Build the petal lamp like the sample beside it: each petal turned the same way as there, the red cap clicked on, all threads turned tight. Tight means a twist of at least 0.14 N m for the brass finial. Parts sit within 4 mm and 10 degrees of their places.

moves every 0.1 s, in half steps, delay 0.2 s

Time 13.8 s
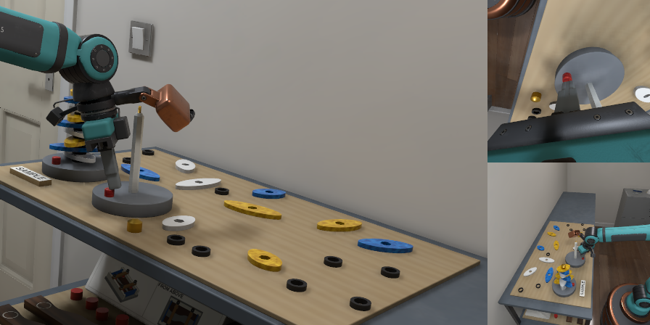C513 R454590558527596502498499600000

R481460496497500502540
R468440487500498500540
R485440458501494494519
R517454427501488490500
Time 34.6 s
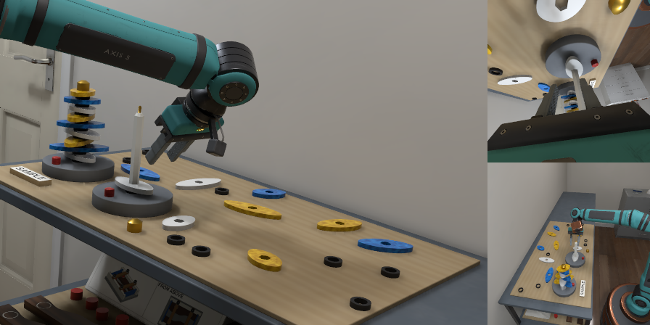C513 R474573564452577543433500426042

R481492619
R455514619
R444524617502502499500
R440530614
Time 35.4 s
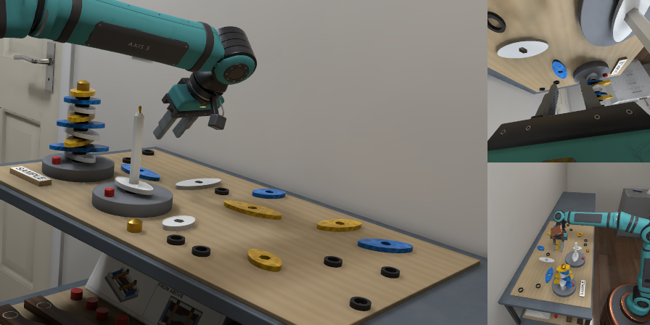C513 R468573603453577543433500426042

R438532611
R438532611
R438532611
R440532610
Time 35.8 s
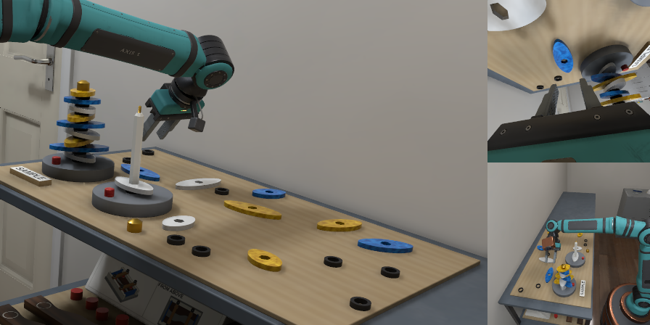C513 R458579623453577543433500426042

R440532607
R448526590
R458520572
R475510539
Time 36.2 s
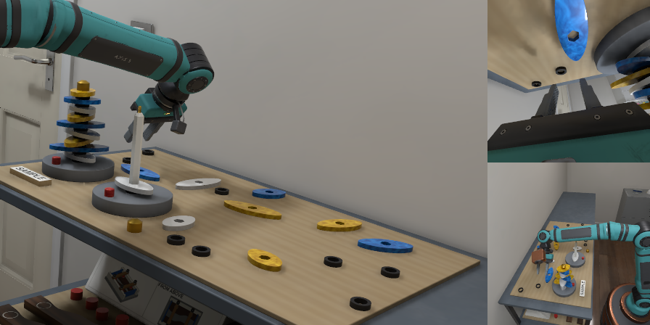C513 R448585642453577543433500426042

R487502518
hold
hold
hold
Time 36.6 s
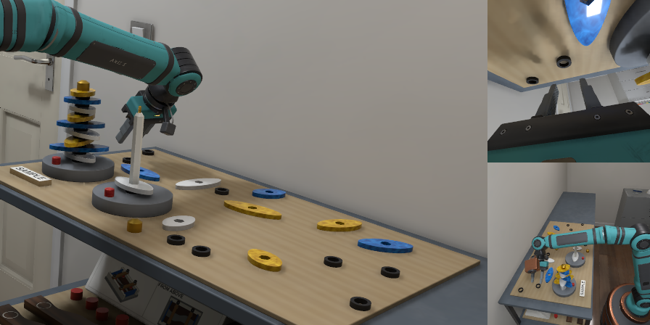C513 R444587650453577543433500426042

R501528497
R502556496
R503572498
R503558498
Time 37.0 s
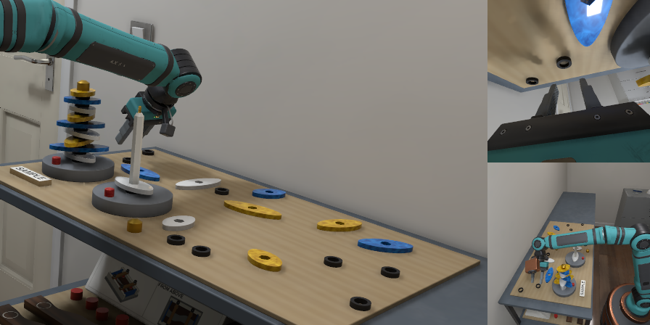C513 R444589650453577543433500426042

R501532497
R500508496
R498500497500502500476
hold
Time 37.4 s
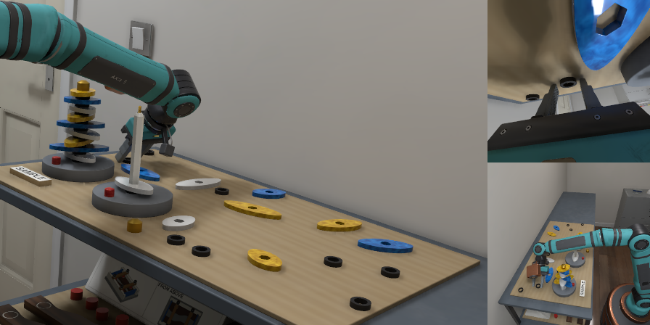C513 R445599650453576544433500426041

hold
hold
R501496497
R500474493
R502446485
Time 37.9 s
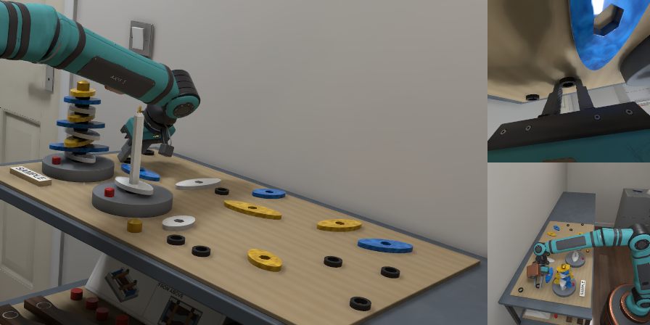C513 R445599650453576544432500427027

R506418461500498500500
R510406434
R515408412500498500500
R517410404500498500500
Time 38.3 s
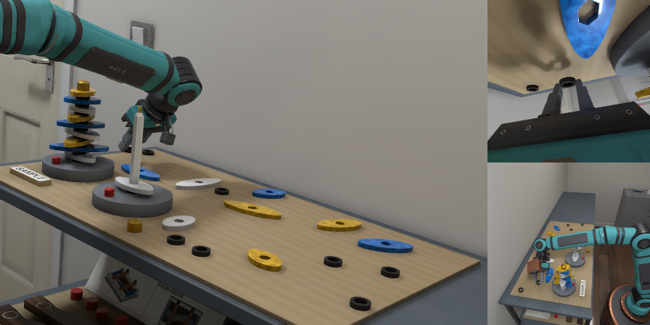C513 R446588645453577544432500426027

R517414401500496500500
R517414401
R517414401
R516414399
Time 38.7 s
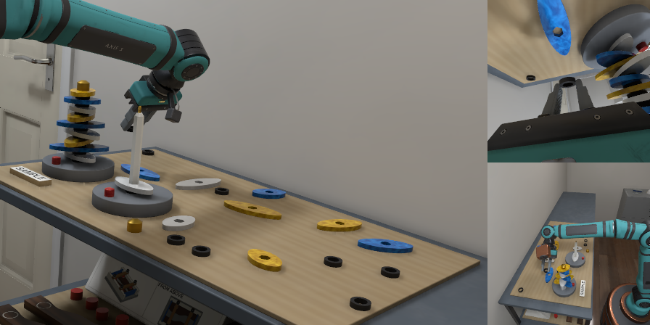C513 R449572628452576543434500425027

R517414401500498500500
R517416401500496500500
R517414401
R516416402
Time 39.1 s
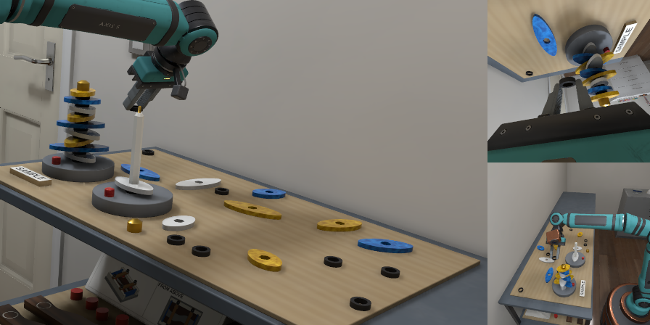C513 R452558610451576543434501425027

R515414400497498499500
R516416402
R517424397500496500500
R518438394500496500500
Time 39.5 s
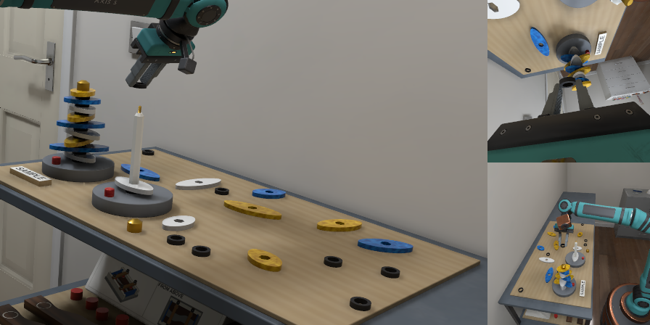C513 R454545595451576542435500424027

R518484394
R517530404
R511572429
R507588455498498501500
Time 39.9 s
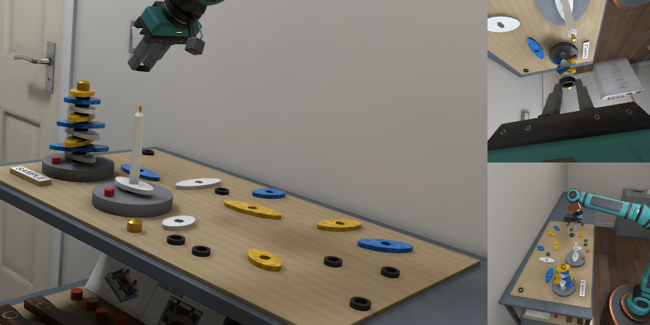C513 R457537577450576541436501423027

R503582479
R499564491499498498500
R498536497
hold
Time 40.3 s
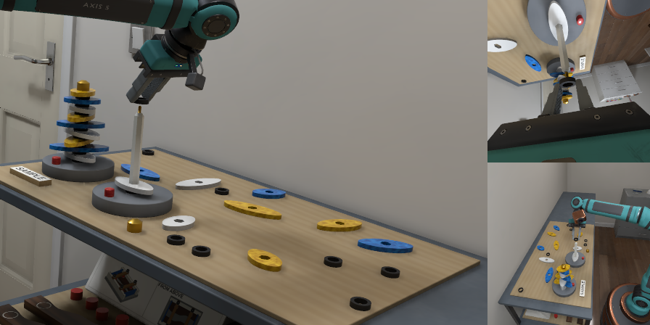C513 R459551569449576541437500422027

hold
hold
R498502501
R498506501
R497508499
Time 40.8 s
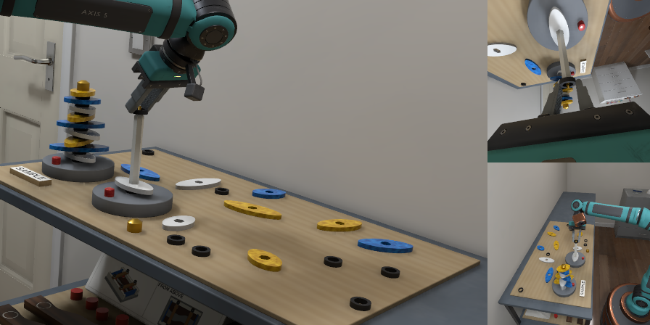C513 R459554569450577540437500422027

R497506499
hold
R497500499
hold
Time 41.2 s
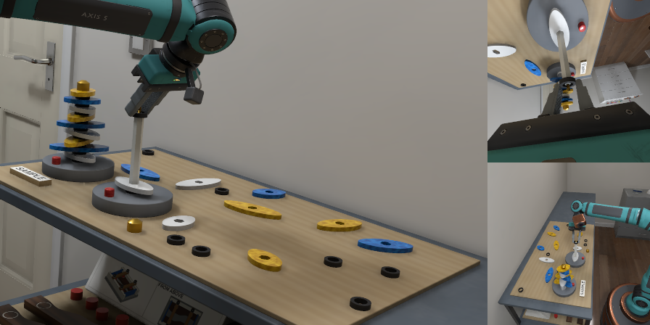C513 R459556569450577540437500422027

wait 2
R499522498
R499550498
R499578498
R497590499
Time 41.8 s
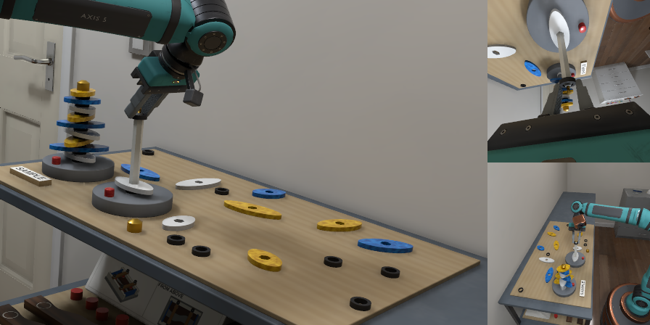C513 R459560569450577540437500422027

R497596499
R497596499
R499588498
R499576498
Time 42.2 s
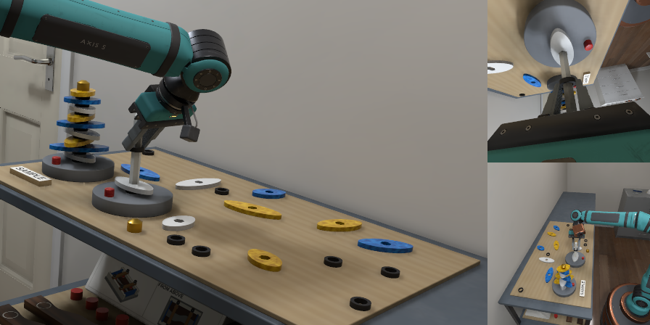C513 R459574569450576540437500422027

R499550498
R499528498500500500515
hold
hold
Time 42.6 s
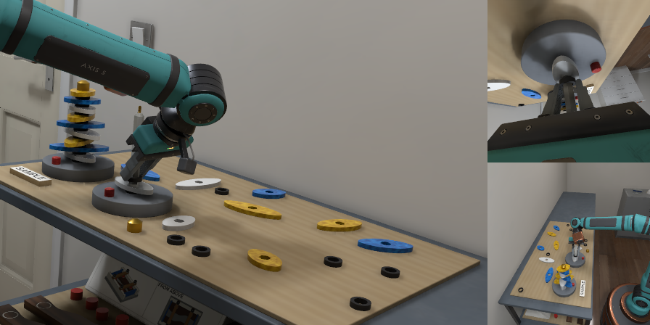C513 R459587569450576540437500422027

hold
R501494497500500500516
R514480489
R532464475
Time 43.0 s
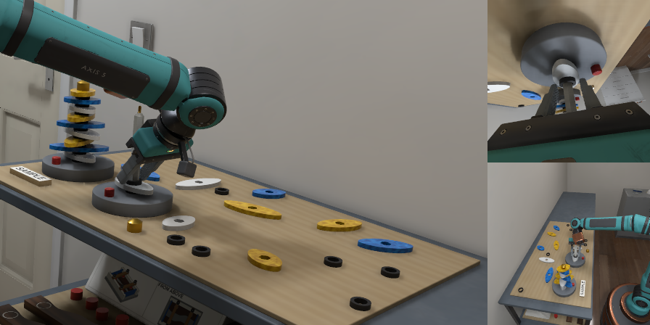C513 R459587569450576540437500422058

R555444467
R573436470
R578450507499502498500
R571476552
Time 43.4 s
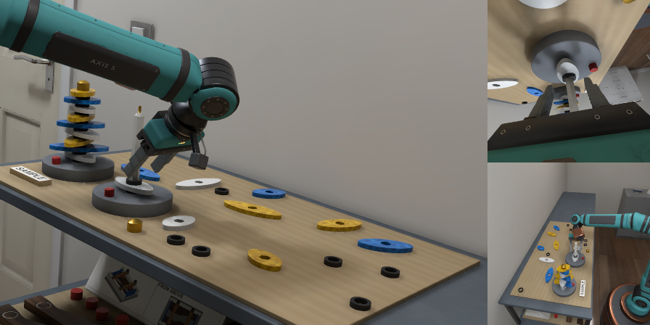C513 R465581565450576541437500422058

R547502596499502498500
R518514614499502498500
R487518620499504498500
R463516616
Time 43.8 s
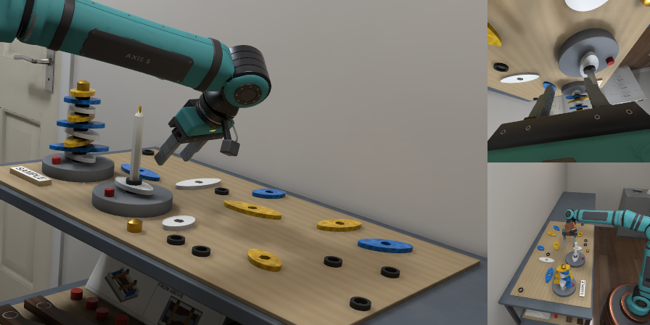C513 R477578574450577540437500423058

R449518613501504497500
R440518610501504497500
R436518608
R433520607499504498500
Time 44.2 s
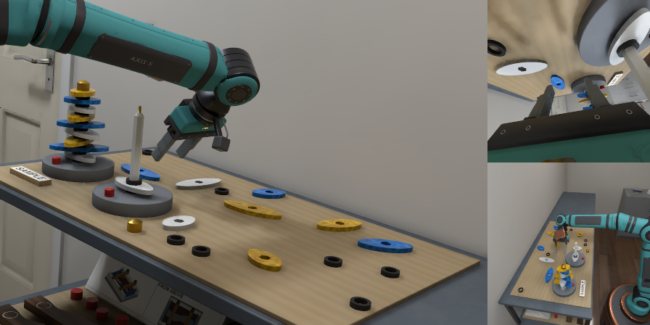C513 R470581597452578540435500424058

R435520606
R436518605
R446514589502502499500
R457512570502502499500
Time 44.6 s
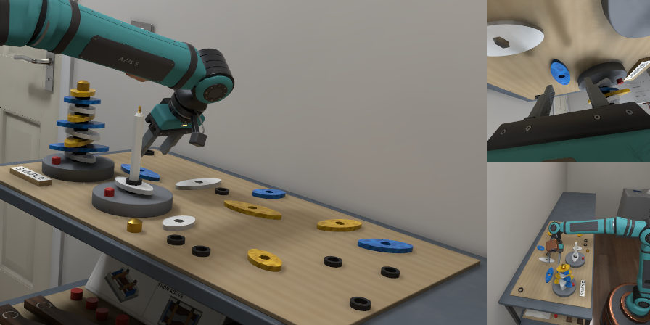C513 R460585616454579540434499425058

R473504539
R486500516
hold
hold
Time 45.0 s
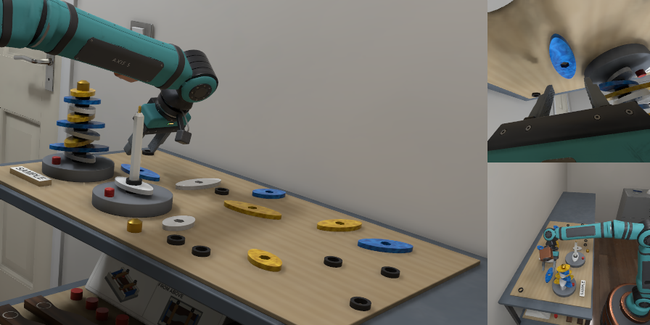C513 R454587626454579541433500426058

hold
R499498498
R499514498
R501542497
R501564497
R501566497
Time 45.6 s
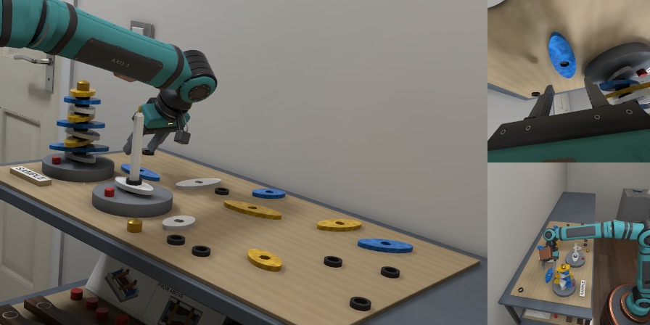C513 R454588626454579541433500426058

R501546497
hold
R501502497
R499500498499500498477
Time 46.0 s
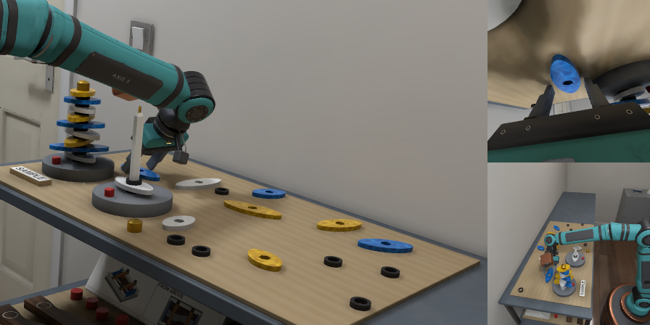C513 R454599626454579541433500426058

hold
hold
R499500498500500500500
R499484498500502500500
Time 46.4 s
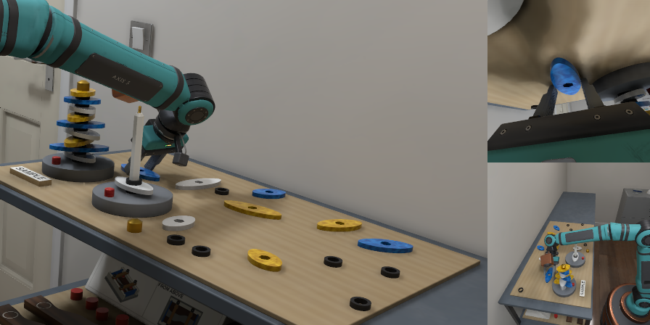C513 R454599626455579541433500426045

R500458496500504500500
R500426488500512500500
R501402476500524500500
R505394466502536499500
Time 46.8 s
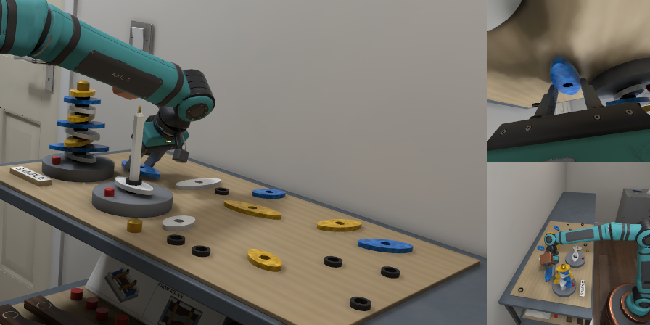C513 R454595626455579542432500427044

R506394461502544499500
R507398460502546499500
R507400460500546500500
R506402461500546500500
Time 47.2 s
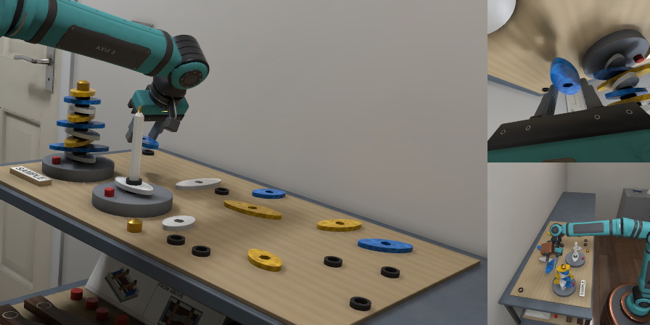C513 R455575619467579552416500446044

R505400459500546500500
R505400459502546499500
R506400458501546497500
R508402457501546497500
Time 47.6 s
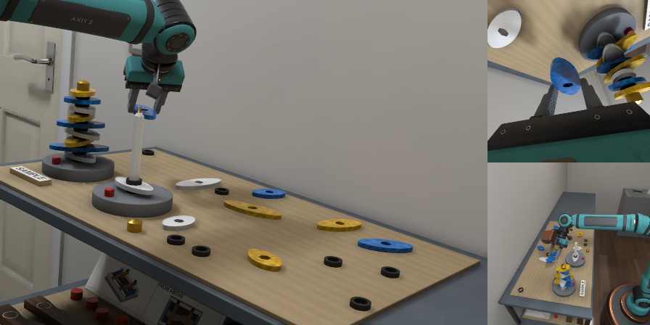C513 R456558612482579559404499472044

R508402457500546500500
R507406455500546500500
R507414455500546500500
R505432456501546497500
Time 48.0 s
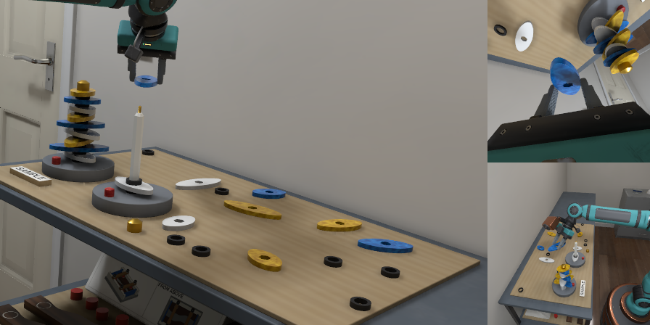C513 R458544606497579561400499496044

R507450455501546497500
R507470455501546497500
R507490455500546500500
R506506454500544500500
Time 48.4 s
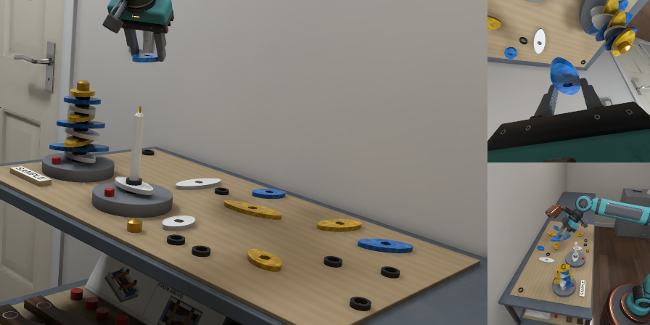C513 R459532598517579559404500528044

R506520454500544500500
R505524452499546498500
R505526452499546498500
R505526452499546498500
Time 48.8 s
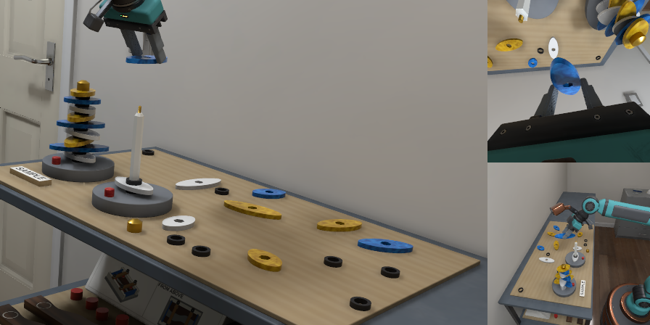C513 R461535590532579552415499553044

R505526452499546498500
R504526450500546500500
R502524451500546500500
R504526450500546500500
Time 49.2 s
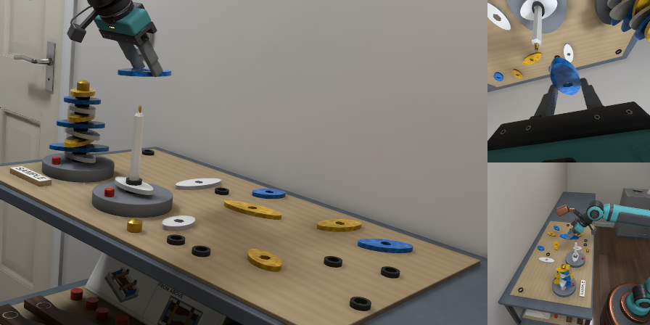C513 R462540581546579541433500575044

R504528450499546498500
R502530451499544498500
R500538455499540498500
R500546467498530501500
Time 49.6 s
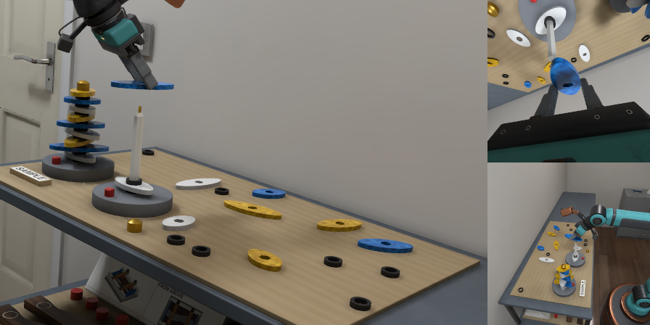C513 R462545573555579527457500590044

R499552479498518501500
R499542491
R498524497
hold
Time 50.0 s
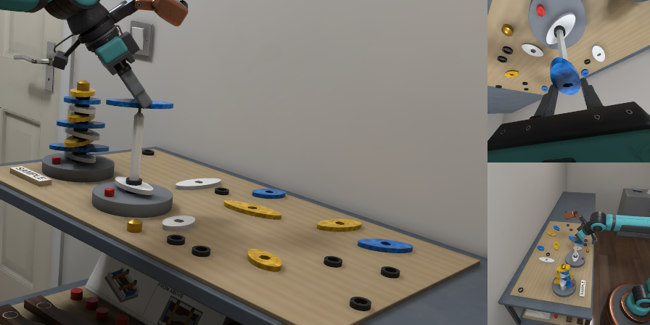C513 R463552569558579519469500595044

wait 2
R500502500
R500506500
R500508500
R499506498
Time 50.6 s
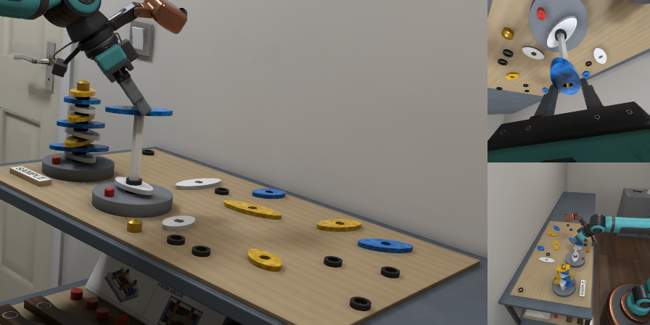C513 R463555569558579518469500595044

hold
hold
hold
hold
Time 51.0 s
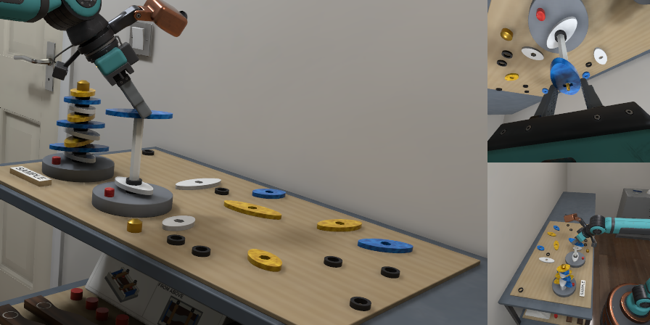C513 R463556569558579518469500595044

R497520499
R497546499
R499572498
R499584498
R499590498502500499500
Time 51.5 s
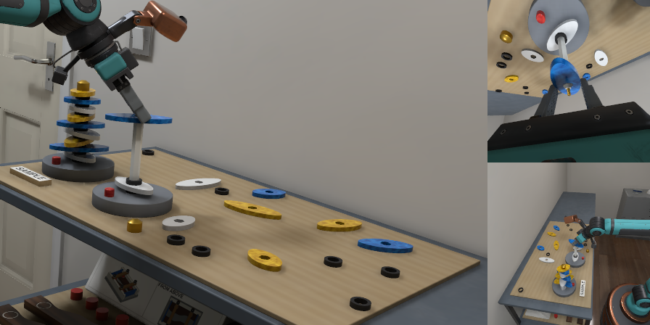C513 R463560569558579518470500595044

R497592499
R499584498
R499570498
R499546498
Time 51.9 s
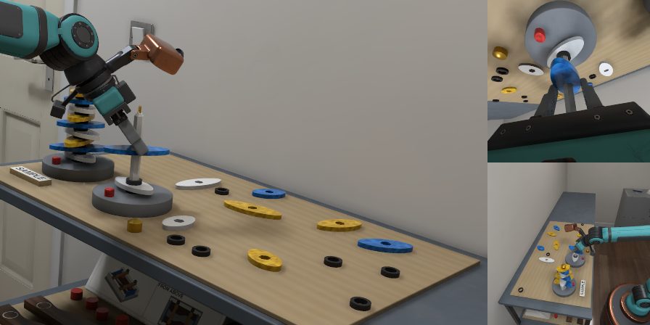C513 R463577569559579519469500595044

R497524499500500500514
R497508499
hold
hold
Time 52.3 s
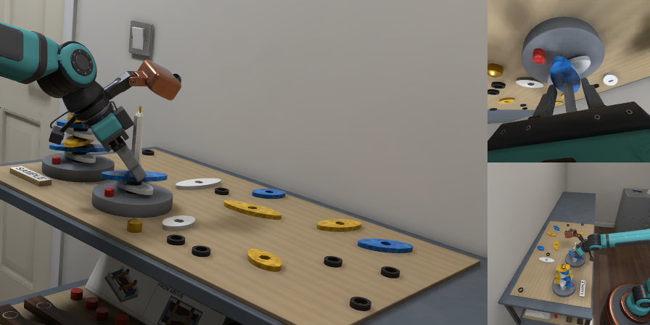C513 R463585569559579519469500595058

R499492498
R499468498
R499438498
R499404498
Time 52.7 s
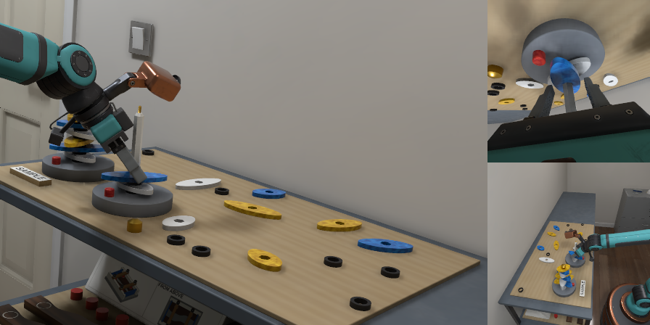C513 R463584569559579519469500595058

R499382498500500500484
R502368499
R512368500
R543394501500496500500
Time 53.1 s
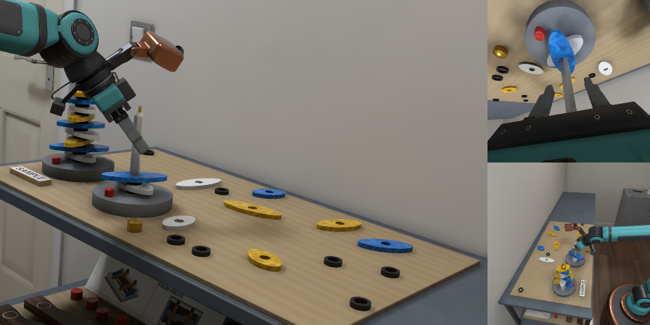C513 R463569569559579519469500595048

R579426504499494498500
R611468507499492498500
R625494506501492497500
R631512497502490499500
